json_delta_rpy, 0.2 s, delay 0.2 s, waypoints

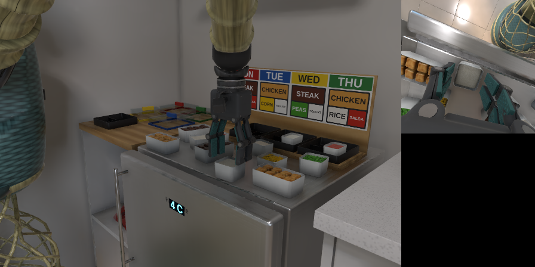R 532 -364 64, 0 0 -100, -24 97 0, 66. Base. Camera 77 -925 315, 53 80 -27, 83 -56 -1

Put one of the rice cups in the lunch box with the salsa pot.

{"arm": {"position": {"x": 0.7, "y": 0.4, "z": -15.1}, "rotation": {"roll": 0.0, "pitch": 0.0, "yaw": -0.6}}, "base": {"forward": 0.1, "left": 0.0, "turn_left": 0.0}}
